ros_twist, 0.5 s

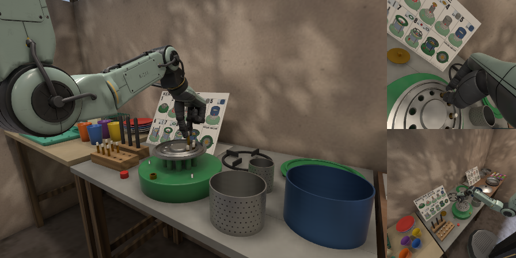R 540 152 162, -1 0 -100, 99 15 -1, 0, tips 20 39 149, 23 62 150, 8 54 75, -14 51 68. Base. Camera 51 -386 357, 67 70 -25, 72 -69 -3

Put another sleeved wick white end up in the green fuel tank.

twist: {linear: {x: -0.005, y: -0.001, z: -0.039}, angular: {x: 0.00, y: 0.00, z: 0.00}}
gripper: {position: 0.000}
thumb: {thumb_x: 0.000, thumb_y: 0.000, thumb_z: 0.000}
index: {index_x: 0.000, index_y: 0.000, index_z: 0.000}
middle: {middle_x: 0.000, middle_y: 0.000, middle_z: 0.000}
ring: {ring_x: 0.000, ring_y: 0.000, ring_z: 0.000}
cmd_vel: {linear: {x: 0.000, y: 0.000}, angular: {z: 0.000}}
